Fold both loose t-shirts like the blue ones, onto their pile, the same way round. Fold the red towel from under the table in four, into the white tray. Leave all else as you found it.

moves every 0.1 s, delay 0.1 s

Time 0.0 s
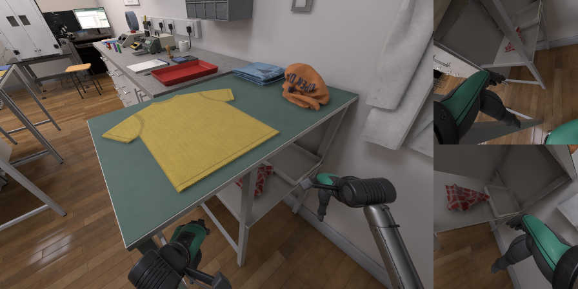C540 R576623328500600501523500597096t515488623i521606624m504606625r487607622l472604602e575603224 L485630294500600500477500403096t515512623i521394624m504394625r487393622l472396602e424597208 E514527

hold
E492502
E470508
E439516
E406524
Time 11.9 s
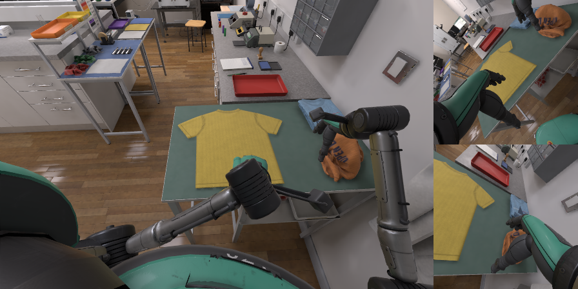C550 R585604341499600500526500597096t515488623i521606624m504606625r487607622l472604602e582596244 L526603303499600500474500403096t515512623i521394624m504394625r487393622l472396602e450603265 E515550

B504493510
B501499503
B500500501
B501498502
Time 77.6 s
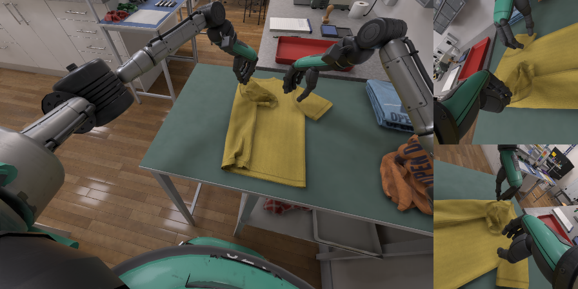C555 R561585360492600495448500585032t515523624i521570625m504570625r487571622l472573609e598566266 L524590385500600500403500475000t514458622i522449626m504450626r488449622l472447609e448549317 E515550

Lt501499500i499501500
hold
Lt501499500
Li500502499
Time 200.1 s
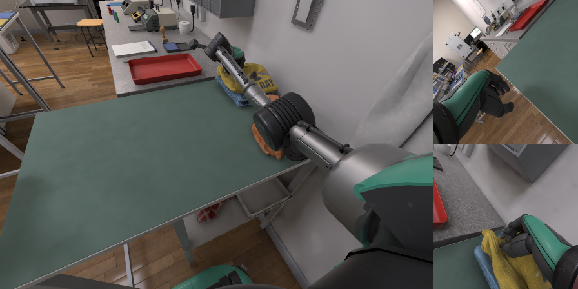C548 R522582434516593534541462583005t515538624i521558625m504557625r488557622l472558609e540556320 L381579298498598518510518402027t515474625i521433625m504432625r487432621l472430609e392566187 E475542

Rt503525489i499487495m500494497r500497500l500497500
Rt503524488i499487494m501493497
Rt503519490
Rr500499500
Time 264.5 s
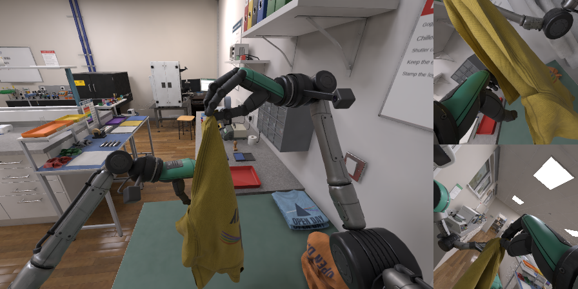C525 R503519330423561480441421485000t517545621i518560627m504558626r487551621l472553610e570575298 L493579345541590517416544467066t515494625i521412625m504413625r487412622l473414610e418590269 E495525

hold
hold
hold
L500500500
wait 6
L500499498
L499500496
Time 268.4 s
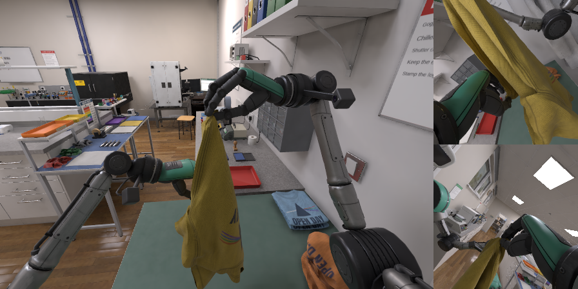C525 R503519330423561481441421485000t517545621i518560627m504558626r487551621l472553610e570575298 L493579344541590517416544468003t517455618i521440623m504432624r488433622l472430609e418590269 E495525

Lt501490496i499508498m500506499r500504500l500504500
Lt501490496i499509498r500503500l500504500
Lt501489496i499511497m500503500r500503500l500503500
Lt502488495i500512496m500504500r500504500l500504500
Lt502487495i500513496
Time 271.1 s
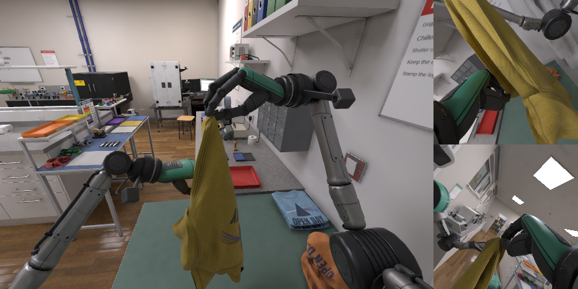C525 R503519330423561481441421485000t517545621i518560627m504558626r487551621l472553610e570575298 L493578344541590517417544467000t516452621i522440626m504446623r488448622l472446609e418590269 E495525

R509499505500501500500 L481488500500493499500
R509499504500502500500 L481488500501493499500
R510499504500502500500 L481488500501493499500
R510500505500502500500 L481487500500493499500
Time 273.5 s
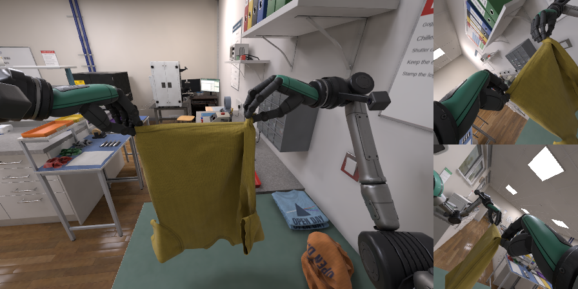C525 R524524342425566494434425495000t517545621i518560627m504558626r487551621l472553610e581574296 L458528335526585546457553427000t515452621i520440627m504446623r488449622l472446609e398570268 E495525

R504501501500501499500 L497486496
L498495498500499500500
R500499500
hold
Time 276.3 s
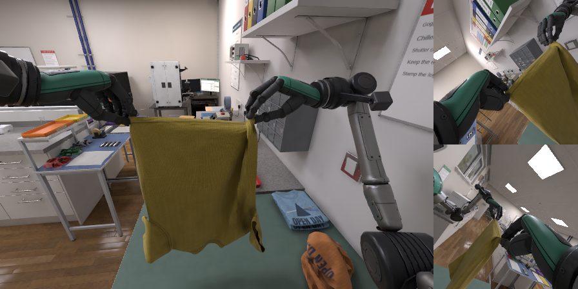C525 R525524342426567494433426495000t517545621i518560627m504558626r487551621l472553610e582574296 L457524335525585547459553426000t515452621i520440627m504446623r488449622l472446609e398568270 E495525

hold
hold
hold
hold
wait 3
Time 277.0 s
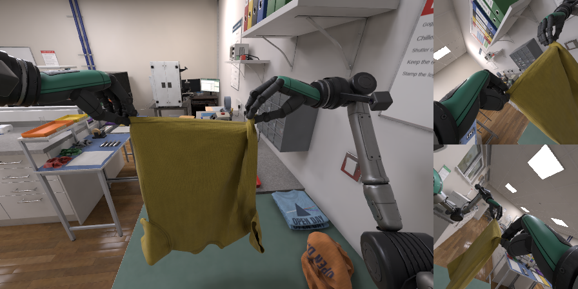C525 R525524342426567494433426495000t517545621i518560627m504558626r487551621l472553610e582574296 L457524335525585547459553426000t515452621i520440627m504446623r488449622l472446609e398568270 E495525

hold
hold
hold
hold
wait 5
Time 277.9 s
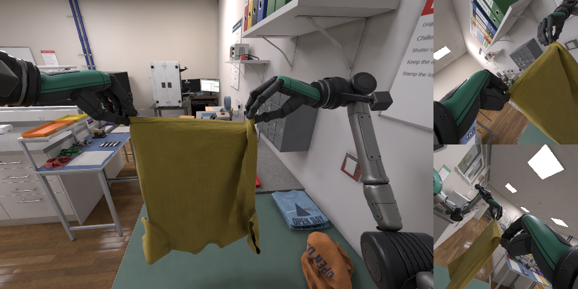C525 R525524342426567494433426495000t517545621i518560627m504558626r487551621l472553610e582574296 L457524335525585547459553426000t515452621i520440627m504446623r488449622l472446609e398568270 E495525

hold
hold
hold
hold
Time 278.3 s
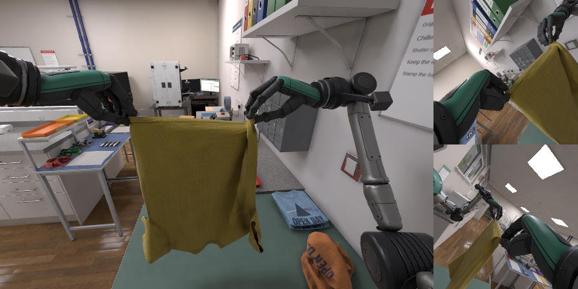C525 R525524342426567494433426495000t517545621i518560627m504558626r487551621l472553610e582574296 L457524335525585547459553426000t515452621i520440627m504446623r488449622l472446609e398568270 E495525

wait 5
R501499500e501501502 Le501501504
Re501503503 Le502502507
Re500504504 L500499500e502503508
R500497500e500503505 Le502501508
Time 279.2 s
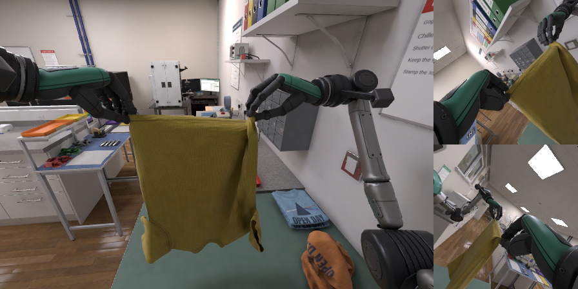C525 R525523342426567494433426495000t517545621i518560627m504558626r487551621l472553610e582572297 L457522335525585547459553426000t515452621i520440627m504446623r488449622l472446609e398567271 E495525

Re500503506 Le502502509
Re499505506 Le502503510
Re499505507 Le502503510
Re499505508 Le503502511
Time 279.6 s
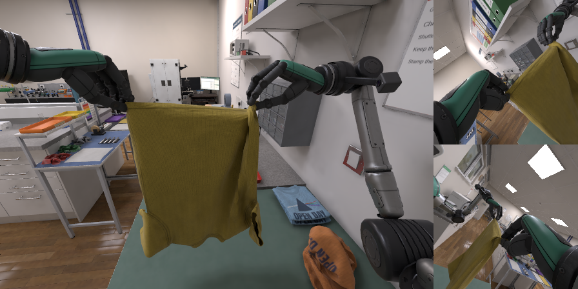C525 R525515342426567494433426495000t517545621i518560627m504558626r487551621l472553610e582568299 L457515334525585547459553426000t515452621i520440627m504446623r488449622l472446609e399561275 E495525

R501498500e499505508 Le503503511
Re499506508 Le504503511
Re499505508 Le504502511
Re498506508 Le504503511
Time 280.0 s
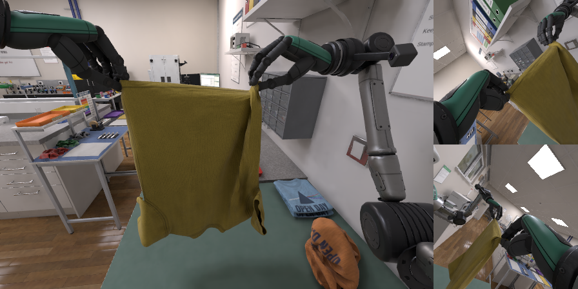C526 R525506341426567494433426495000t517545621i518560627m504558626r487551621l472553610e581561302 L458506333525585547459553426000t515452621i520440627m504446623r488449622l472446609e401553279 E495525

Re498505508 Le505503511
Re498505507 Le505502510
Re499505507 Le504502509
Re499505507 Le505502509
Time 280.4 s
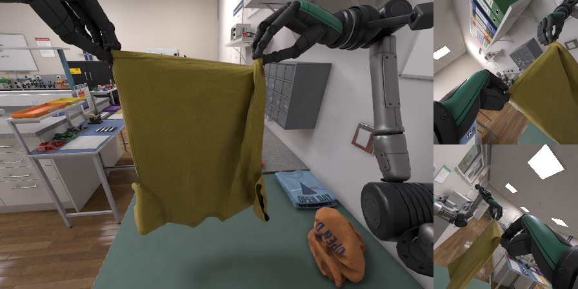C527 R525496338426567494433426495000t517545621i518560627m504558626r487551621l472553610e580553303 L458495331525585547459553426000t515452621i520440627m504446623r488449622l472446609e403545281 E495525

Re498505507 Le505503509
Re498505507 Le505502508
Re498505506 Le505502508
Re498504506 Le505502507
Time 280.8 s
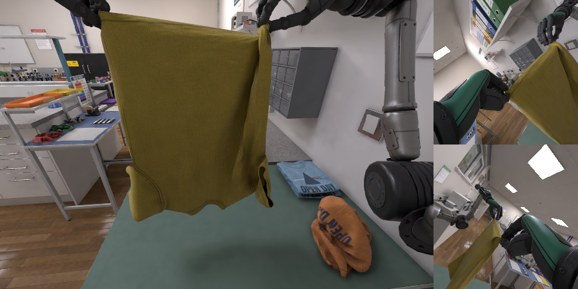C528 R526487336426567494433426495000t517545621i518560627m504558626r487551621l472553610e580545303 L458486328526585547459553426000t515452621i520440627m504446623r488449622l472446609e405536281 E495525

Re499503504 Le504502505
R501500500e499503503 L500500499e504502504
Re499503503 L500500499e503502503
Le502503503
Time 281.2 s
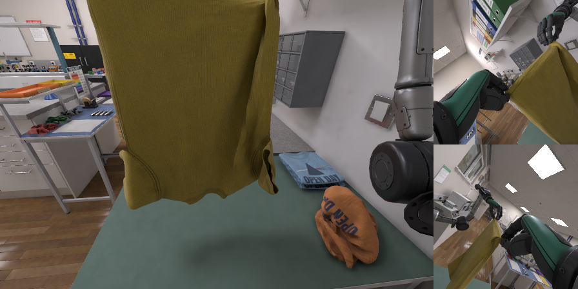C530 R526478333426567494433426495000t517545621i518560627m504558626r487551621l472553610e579538302 L458478325526585547459553426000t515452621i520440627m504446623r488449622l472446609e407529282 E495525

R500501500 L499501501
Re500503501 Le501501501
hold
hold
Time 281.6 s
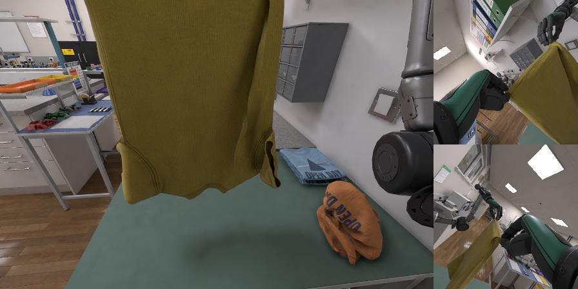C530 R526475332426567494433426495000t517545621i518560627m504558626r487551621l472553610e579535302 L458474324526585547459553426000t515452621i520440627m504446623r488449622l472446609e408526281 E495525

L500499499
hold
hold
hold
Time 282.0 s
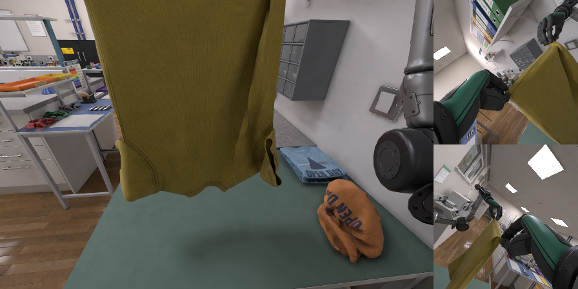C530 R526474331426567494433426495000t517545621i518560627m504558626r487551621l472553610e579535302 L458474324526584547459554426000t515452621i520440627m504446623r488449622l472446609e408525281 E495525

hold
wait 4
R502504488 L500504488500505500500e490502493
R503508475 L501509475500510500500e484510490
R503509469 L501510469501512499500e488513493
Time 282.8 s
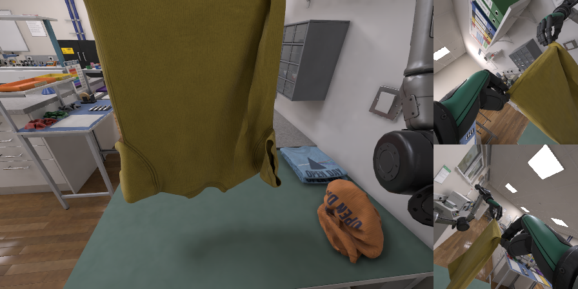C530 R526476330426567494433426495000t517545621i518560627m504558626r487551621l472553610e580537301 L459475322527585546457553427000t515452621i520440627m504446623r488449622l472446609e406526280 E495525

R503510469 L501510469501513499500e487515492
R504509470 L501510471500513499500i500522491e483511487
R504509471 L501510471500513499500e488513491
R503509471 L501510471500513499500i498522491l500501500
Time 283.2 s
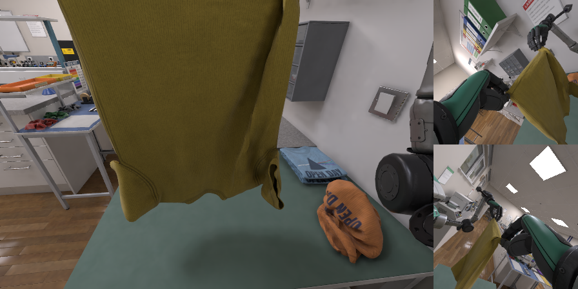C530 R527480317426567495433426495000t517545621i518560627m504558626r487551621l472553610e584545300 L460480309536583542445555437000t516451621i522440627m504446623r488449622l472446609e400532276 E495525

R504510470500500500500 L501510471500513499500i494520492
R504510470 L501510470500513499500
R504511472 L501511472500512499500
R502518483500500499500 L500519484500508500500
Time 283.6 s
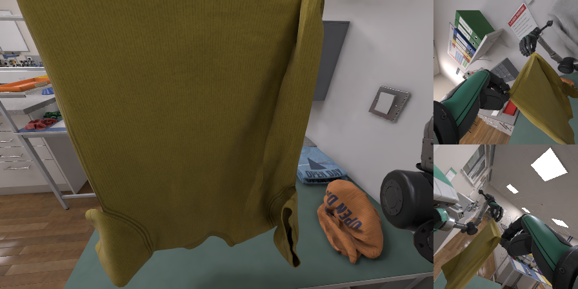C530 R529484304426567495433426495000t517545621i518560627m504558626r487551621l472553610e587552298 L461484296544582535435557449000t515450620i523441627m504446623r488449622l472447609e398538275 E495525

R501526496500500498500 L500527496i497521491
R500531503499499497500 L499531502
R500531505499500497500 L499530505
R499526510500501498500 L498526510499499500500
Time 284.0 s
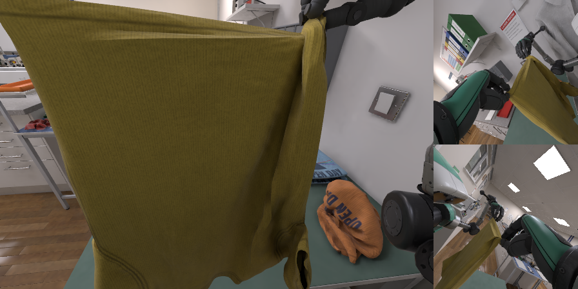C530 R529494300427568495432427496000t517545621i518560627m504558626r487551621l472553610e589561294 L461494293547582533432557454000t516450621i525442627m504446623r488449622l472447609e397549273 E495525

R499520516501502498500 L498521515499498500500
R499518519500502498500 L498518518499498501500i494519492
R499518520500502498500 L498518520499498501500
R498518520500502498500 L498518520500498501500
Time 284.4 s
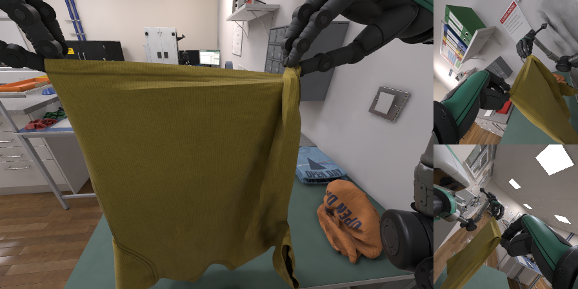C530 R528505307429570497430429497000t517545622i518560627m504558626r487551621l472553610e589569291 L461505300545583533433556451000t515450620i523441627m504446623r488449622l472447609e398560269 E495525

R498518520500503498500 L498517520500497501500i498521491
R498518520500503498500 L498517519499497501500i498522491
R499518520501502498500 L498518519499497501500e504514497
R499518520501502498500 L498518520500497501500
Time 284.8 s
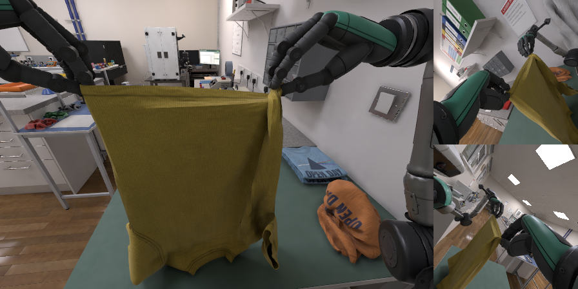C530 R527512315430572499428430500000t517545622i518560627m504558626r487551621l472553610e588572289 L460512307543584534434554448000t516450620i524441627m504446623r488449622l472447609e398564267 E495525

R498518520500503498500t502522489 L498518520500498501500
R498517519500503498500 L497517520499498501500
R498516517500502498500 L497516518499497501500
R499510511 L499510511
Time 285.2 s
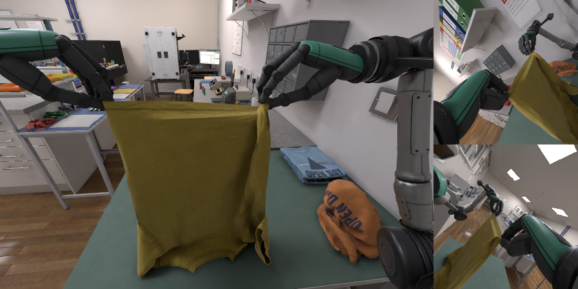C530 R527520324432574501426432502000t517545622i518560627m504558626r487551621l472553610e588574288 L459520316540585534435553445000t514449620i520440627m504445624r488449622l472447609e400569266 E495525

R500503504500501500500
hold
hold
hold
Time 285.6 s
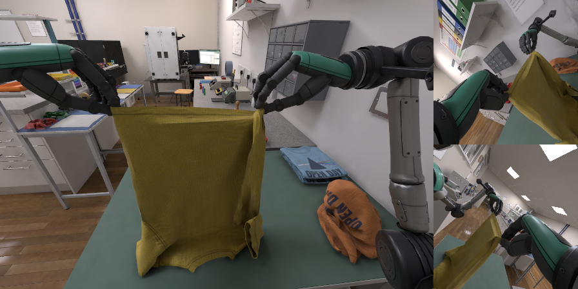C530 R526523327433574502426433503000t517545622i518560627m504558626r487551621l472553610e588575288 L458523319539585535436552444000t514449620i520440627m504445624r488449622l472447609e400571265 E495525

E500503
E504522
E509551
E515580
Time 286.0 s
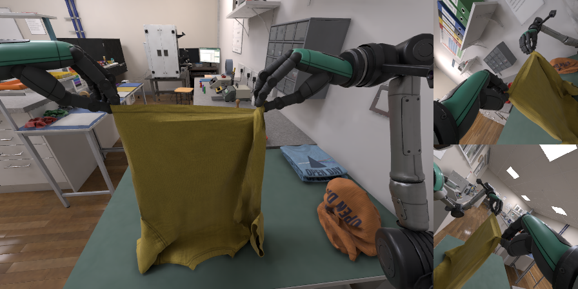C532 R527522327433574502426433503000t517545622i518560627m504558626r487551621l472553610e588575288 L459522320539585535436553444000t514449620i520440627m504445624r488449622l472447609e400570265 E495526

E517593
E516583
E510555
hold
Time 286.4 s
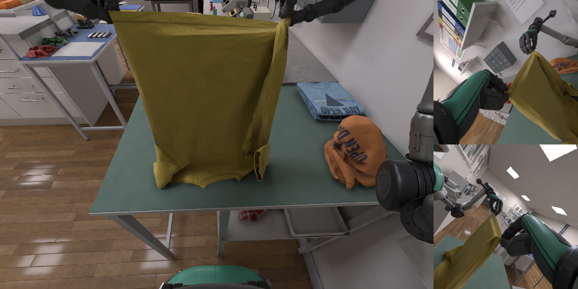C552 R533515329433574507426433508000t517545622i518560627m504558626r487551621l472553610e592568286 L465515327542585532432553448000t514449620i520440627m504445624r488449622l472447609e403563277 E499546

hold
hold
hold
hold
hold
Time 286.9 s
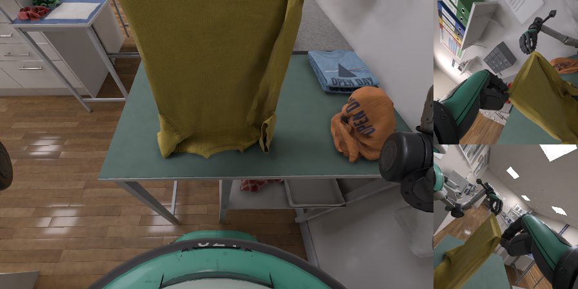C558 R535514330433574508427433509000t517545622i518560627m504558626r487551621l472553610e593566286 L467514329542585531431553450000t514449620i520440627m504445624r488449622l472447609e403562280 E500552

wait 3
R501508508500502499500 L499507508500499500500
R500515517500504498500 L499515517499497501500
R500518521500505498500 L500519522499497501500
R500518521500505498500 L499519522499497501500
